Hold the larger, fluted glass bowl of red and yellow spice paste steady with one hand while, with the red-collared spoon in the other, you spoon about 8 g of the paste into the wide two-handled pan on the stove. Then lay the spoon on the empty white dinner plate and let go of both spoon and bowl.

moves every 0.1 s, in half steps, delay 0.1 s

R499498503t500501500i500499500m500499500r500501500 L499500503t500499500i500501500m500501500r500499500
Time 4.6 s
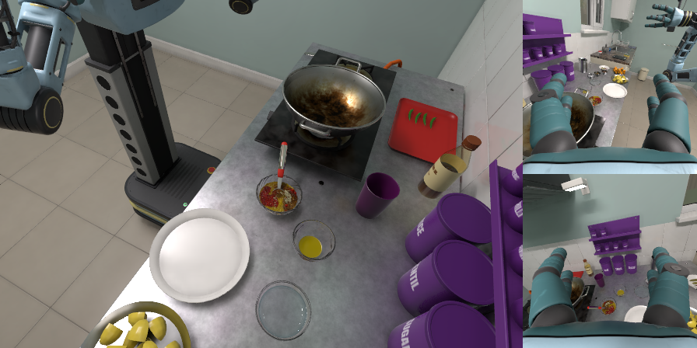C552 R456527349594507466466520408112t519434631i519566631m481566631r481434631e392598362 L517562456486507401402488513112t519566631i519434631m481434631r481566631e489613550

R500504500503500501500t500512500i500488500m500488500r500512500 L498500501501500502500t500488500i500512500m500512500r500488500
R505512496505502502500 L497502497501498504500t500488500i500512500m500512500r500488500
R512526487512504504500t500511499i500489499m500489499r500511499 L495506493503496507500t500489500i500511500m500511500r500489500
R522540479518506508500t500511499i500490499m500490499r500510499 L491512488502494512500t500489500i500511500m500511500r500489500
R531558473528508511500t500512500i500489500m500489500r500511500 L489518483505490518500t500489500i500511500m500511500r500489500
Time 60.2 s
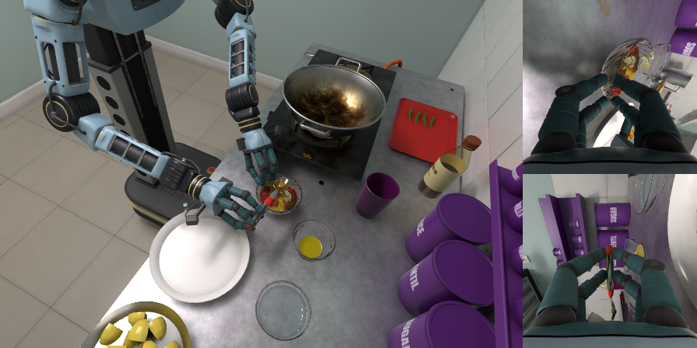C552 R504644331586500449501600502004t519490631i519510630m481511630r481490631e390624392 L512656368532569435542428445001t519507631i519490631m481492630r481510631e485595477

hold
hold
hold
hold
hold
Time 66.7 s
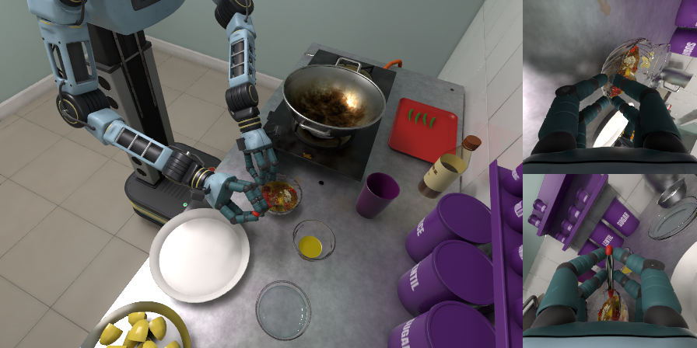C552 R506641333586500449468578446004t518490631i519510630m481511630r481490631e393627400 L512656368532569435542428445001t519507631i519490631m481492630r481510631e485595477

R506532517521500488500
R510536520530500482500
R510532520531500480500
R506526515535500478500
R501520508540498476500e503496486
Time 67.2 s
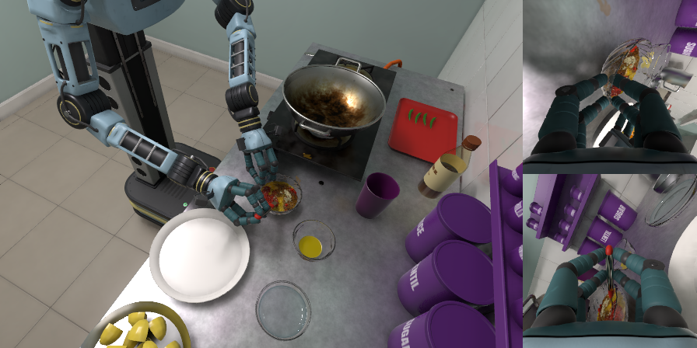C552 R508647336586500449474586456004t518490631i519510630m481511630r481490631e394627398 L512656368532569435542428445001t519507631i519490631m481492630r481510631e485595477

R496508500549498471500e499494481
R491498488556500466500e493490475
R485484478554500469500e486486469
R477472468547500472500e479484467
R479454474532500482500
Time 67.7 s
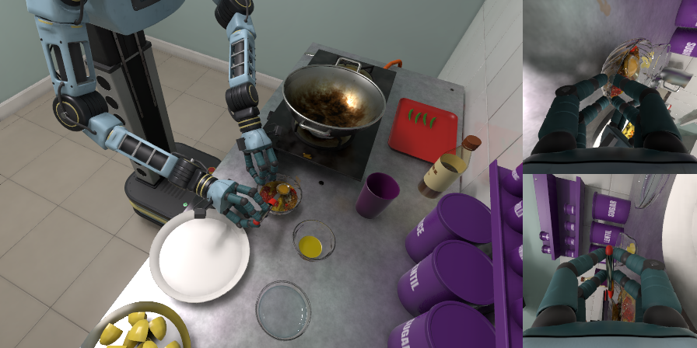C552 R507649335586500449493599487004t518490631i519510630m481511630r481490631e393625394 L512656368532569435542428445001t519507631i519490631m481492630r481510631e485595477

R487442483
R493450494
hold
R498486501499500498500
hold
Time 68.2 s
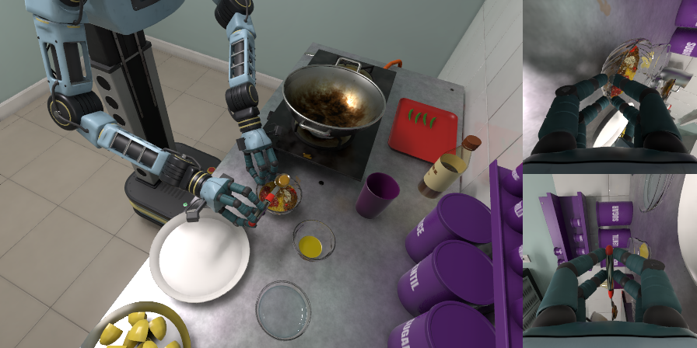C552 R504640331586500449500600502004t518490631i519510630m481511630r481490631e391625395 L512656368532569435542428445001t519507631i519490631m481492630r481510631e485595477

R499496503
hold
hold
R499490503500498500500
R501480502500496500500
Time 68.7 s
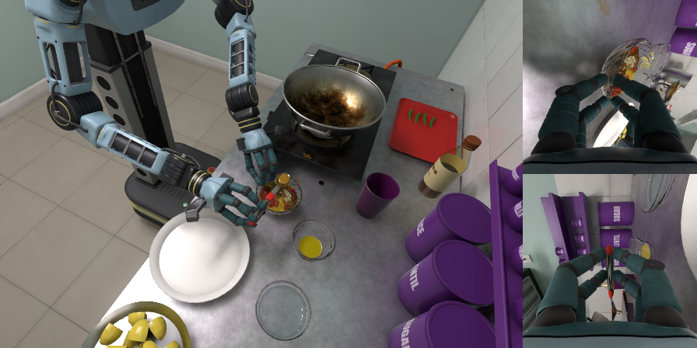C552 R504640331586500449501600501004t518490631i519510630m481511630r481490631e391625395 L512656368532569435542428445001t519507631i519490631m481492630r481510631e485595477

R504464500500492500500
R508448499500488500500
R514428497500484500500
R518414495498480501500
R525400497498476501500
